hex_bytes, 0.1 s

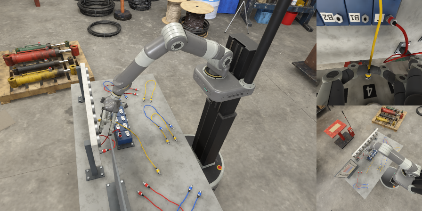R -258 993 875, -42 86 -30, 31 -17 -93, 1, tips 0 -15 157, 30 111 168, 0 10 159, -30 111 168. Base. Camera 1989, 5 69 72, 100 -8 0

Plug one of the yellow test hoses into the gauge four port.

7ED800815800800800FFF8008197F38007D78178007DA7E78007E2816800800800
